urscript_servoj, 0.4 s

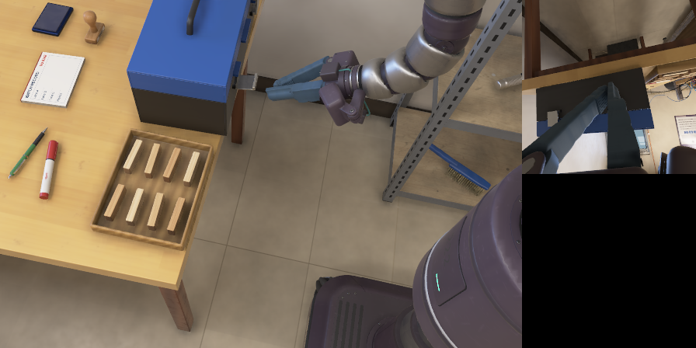R joints 67 24 -9 30 -43 -23 -5, 502 -354 68, 84 -7 -53, 8 100 0, 0. Torso joints 278. Camera 437 332 935, 5 -48 -88, -98 -21 6
servoj([1.1733, 0.4194, -0.1625, 0.5190, -0.7567, -0.4100, -0.0836])
rq_move(255)
set_torso([0.278])

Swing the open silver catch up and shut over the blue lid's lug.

servoj([1.1085, 0.4167, -0.1515, 0.5124, -0.7256, -0.4010, -0.0513])
